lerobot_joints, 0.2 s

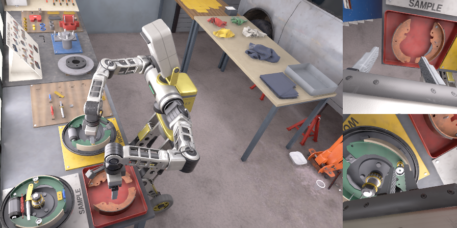R joints 103 -15 -100 56 -71 86 -89, 441 139 130, 0 0 -100, 36 93 0, 19. L joints 126 72 -113 86 -80 103 10, 421 454 206, 0 0 -100, -7 -100 0, 90. Torso joints 364. Base. Camera 572 998 1165, -38 -62 -68, -91 36 18
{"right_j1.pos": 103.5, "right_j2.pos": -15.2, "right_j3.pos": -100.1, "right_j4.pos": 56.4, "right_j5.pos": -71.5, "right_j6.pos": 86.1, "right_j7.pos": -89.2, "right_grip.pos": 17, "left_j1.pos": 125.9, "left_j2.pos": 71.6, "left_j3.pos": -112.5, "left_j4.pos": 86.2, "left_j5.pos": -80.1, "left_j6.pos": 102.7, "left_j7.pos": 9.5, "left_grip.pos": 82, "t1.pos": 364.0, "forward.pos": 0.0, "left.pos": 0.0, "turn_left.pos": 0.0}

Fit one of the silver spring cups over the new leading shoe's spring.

{"right_j1.pos": 103.4, "right_j2.pos": -15.3, "right_j3.pos": -100.2, "right_j4.pos": 56.4, "right_j5.pos": -71.6, "right_j6.pos": 85.9, "right_j7.pos": -89.2, "right_grip.pos": 0, "left_j1.pos": 125.9, "left_j2.pos": 71.7, "left_j3.pos": -112.5, "left_j4.pos": 86.2, "left_j5.pos": -80.1, "left_j6.pos": 102.7, "left_j7.pos": 9.5, "left_grip.pos": 82, "t1.pos": 364.0, "forward.pos": -0.1, "left.pos": 0.0, "turn_left.pos": 0.0}
